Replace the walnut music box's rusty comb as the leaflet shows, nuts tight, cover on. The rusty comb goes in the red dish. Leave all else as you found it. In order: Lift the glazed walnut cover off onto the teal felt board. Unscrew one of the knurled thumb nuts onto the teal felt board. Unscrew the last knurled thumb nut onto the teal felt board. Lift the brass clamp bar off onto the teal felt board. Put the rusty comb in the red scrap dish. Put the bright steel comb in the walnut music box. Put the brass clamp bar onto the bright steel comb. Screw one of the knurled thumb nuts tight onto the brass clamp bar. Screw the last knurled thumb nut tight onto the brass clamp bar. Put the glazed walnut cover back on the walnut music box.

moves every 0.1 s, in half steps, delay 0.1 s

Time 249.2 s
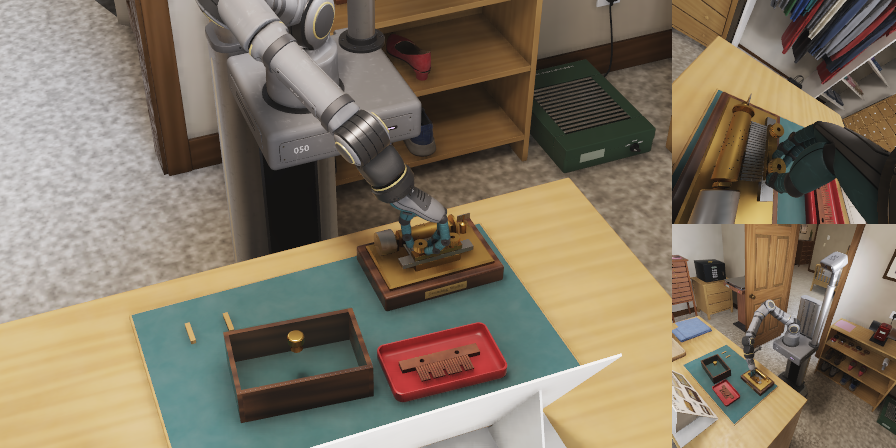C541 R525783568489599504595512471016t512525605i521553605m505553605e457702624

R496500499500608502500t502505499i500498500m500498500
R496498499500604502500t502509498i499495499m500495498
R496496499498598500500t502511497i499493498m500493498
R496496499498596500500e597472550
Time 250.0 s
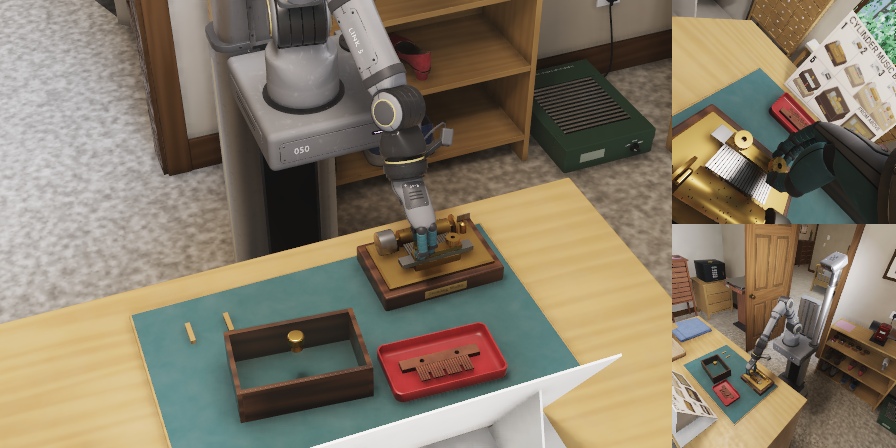C541 R525783568499599515516515402015t513526604i521554606m506554605e487685640

R498496498498620502500t501503500i499497499
R496498501498628502500t501503499m500498499
R496498501499636504500t501503499i499498499
R498498500499642504500t501503499
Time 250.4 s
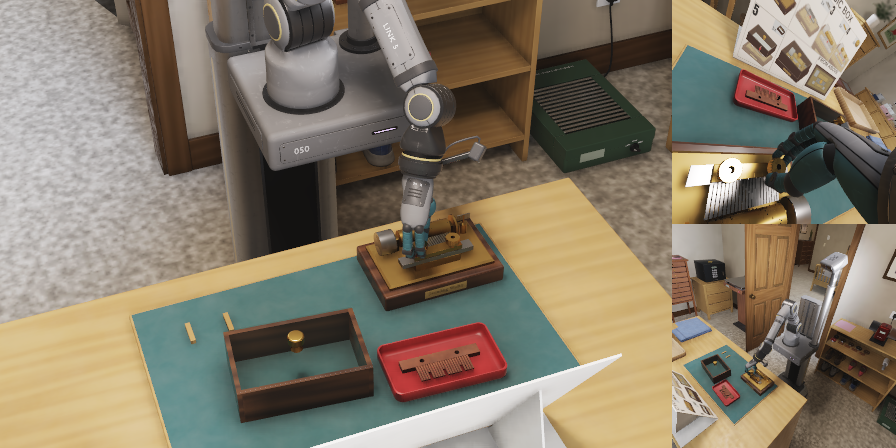C541 R525783568507599513457515411017t513524605i520553606m506554605e497688641

R498498500501646504500m500499500
R498498502500650502500
R500498502500652502500t501508498m500498499e535574443
R500498502500654502500i500498499
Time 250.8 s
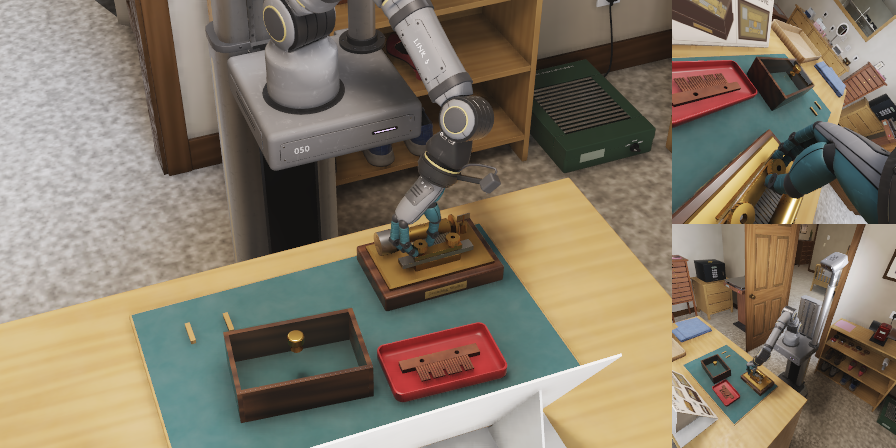C541 R525783568513599505407514467017t512523605i520553605m506553605e506696635

R500500502500654502500
R500500502502650500500t502508498i499497499m499496498
R498498500502630500500t503510497i499495499m499494498
R498498500502604500500t503513497i499494499m499493498
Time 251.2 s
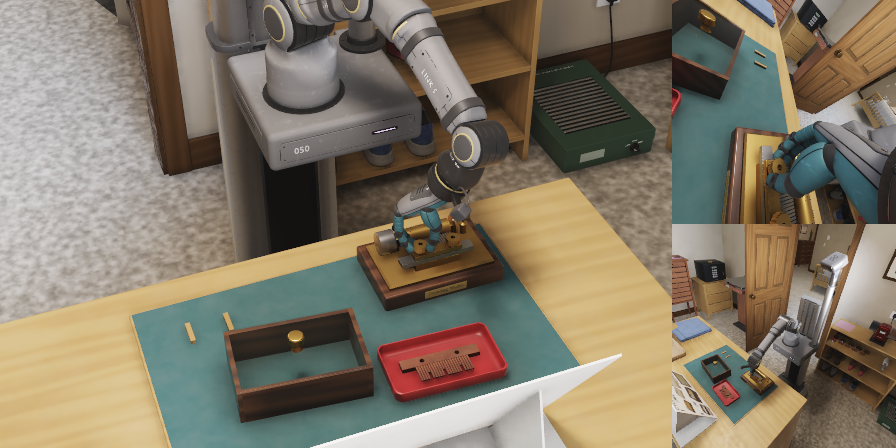C541 R525783568512599494412513546016t512525604i520553605m506554605e509708626

R498498500502568500500t503514496i499493498m500493497
Rt502510497i499495498m500495498
R498498498t500503499i500499499m500499499
Rt500499500i500501500m500501500
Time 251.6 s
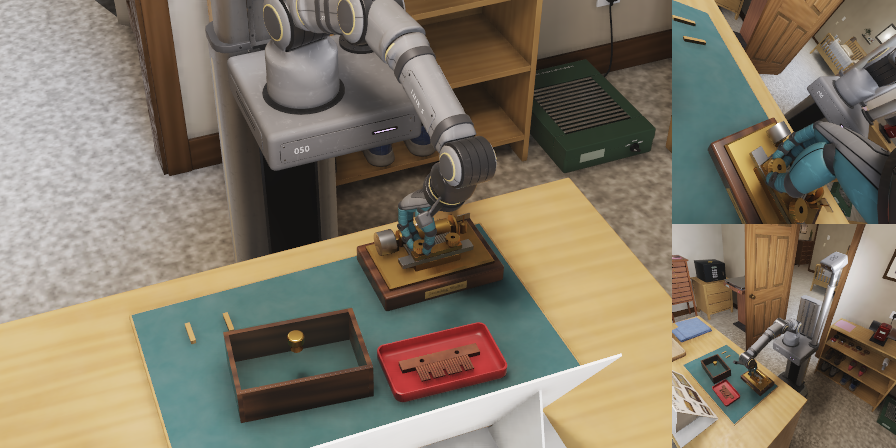C541 R525783568507599490442512581015t513525604i520553605m505553605e507713621

Rt500499500i500502500m500502500
Rt500498500i500502500m500502500
Rt500498500i500503500m500503500
Rt500495500i500505500m500504500
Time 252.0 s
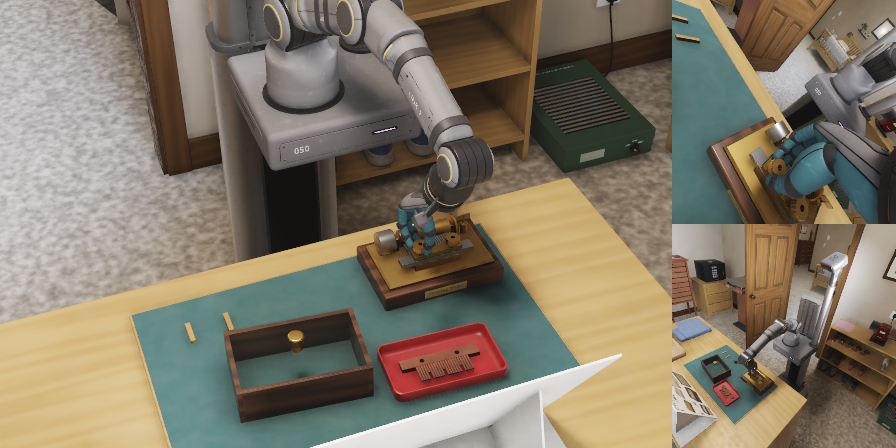C541 R525783568508599490444512582020t512523604i520555605m505556605e507714621

Rm500504500
hold
hold
R500500500500496500500t501500500
R498498500500478500500
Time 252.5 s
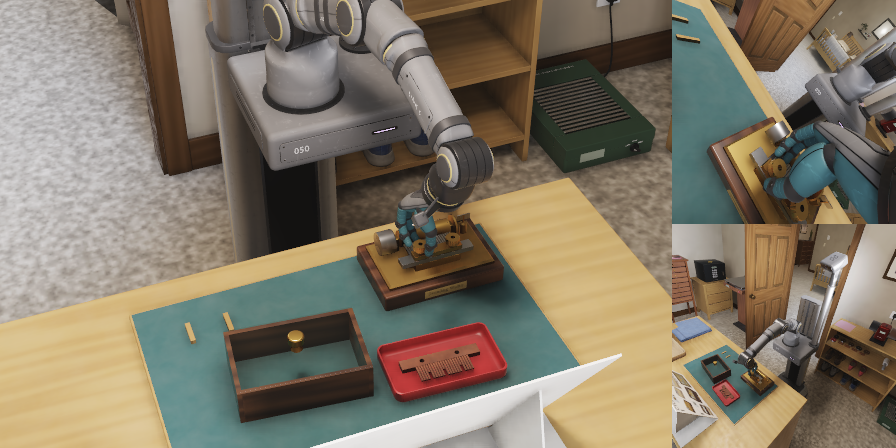C541 R525783568508599490444513582028t512519604i520559605m505560605e507714621

R498498500500450500500
R498496498498414498500
R498496498498382498500
R498494498498360498500
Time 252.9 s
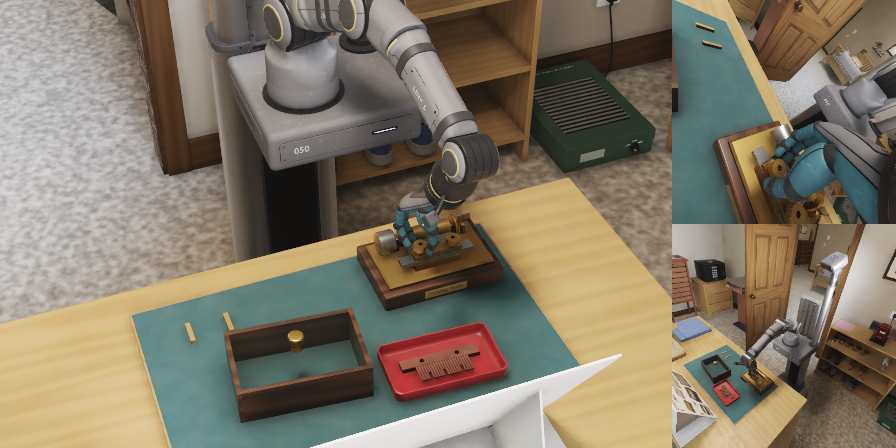C541 R525783567511599492423513562028t513519604i520560605m505560605e509709625

R498496498500348500500e485422556
R500496500500344500500
R500498500500342500500
R502498500500342500500
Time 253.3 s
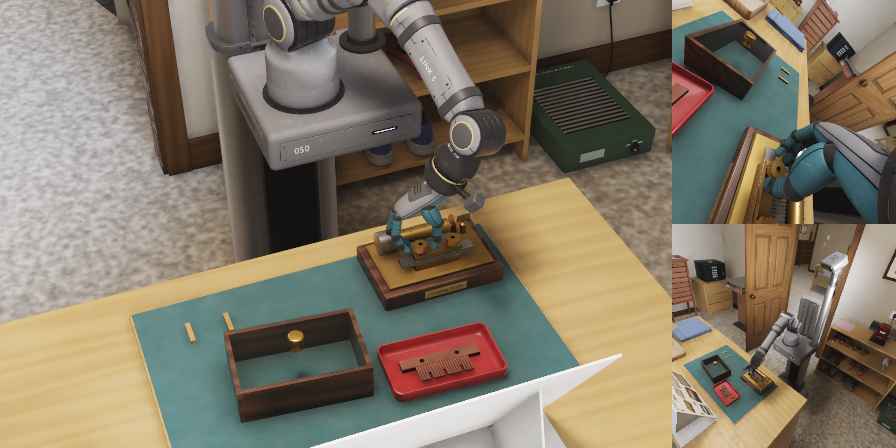C541 R525782567514599501401514499028t513519604i520560605m505560605e507700632

R502498500500344500500
R502498500500344498500
R500498500500344498500
R500498502500344498500
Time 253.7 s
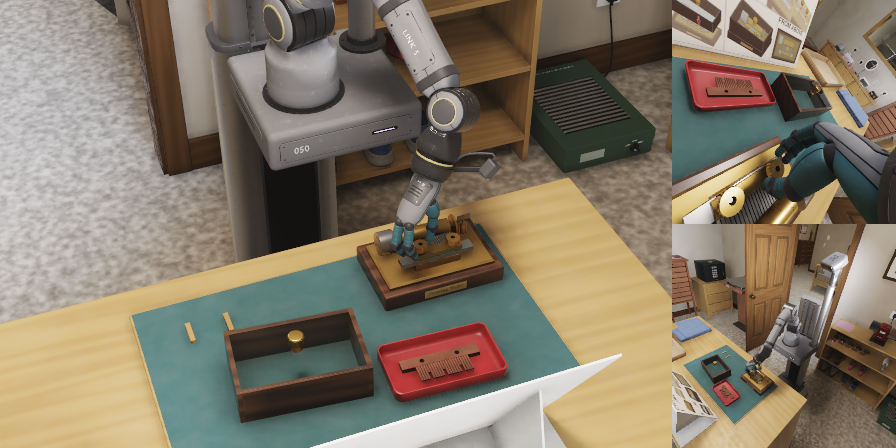C541 R525782567508599513444515419028t513519604i520560605m505560605e497688640

R500498502500344498500
R500500500500346498500
R498500498498348498500
R499498494498350496500e354540434
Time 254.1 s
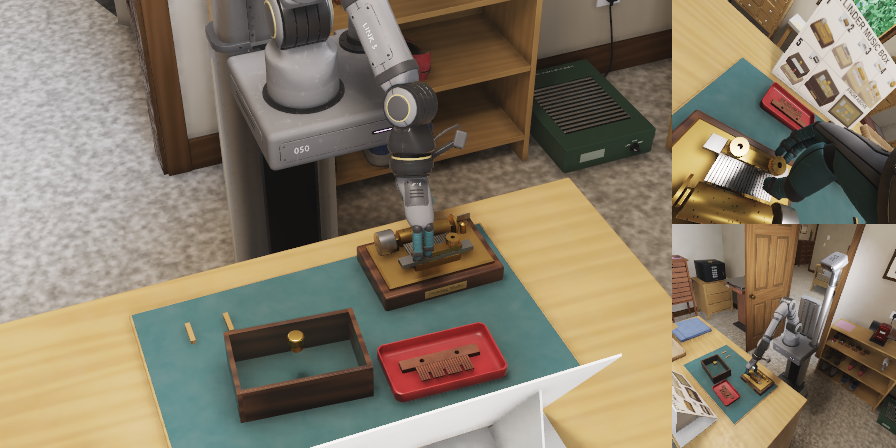C541 R525783569497598517513517402028t513519604i520560605m505560605e488685640

R499494494497348494500
R501488492499346492500
R499484494501346492500
R498488496501346492500
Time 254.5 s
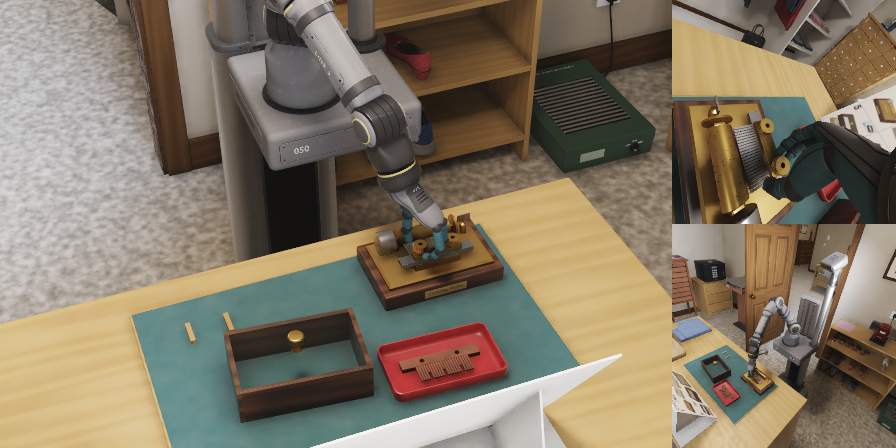C541 R525783568484598508586518452030t513519604i520563605m505560605e463697626

R496492501501344494500
R496496499501344496500
R496500499504344498500
R496504501504344499500
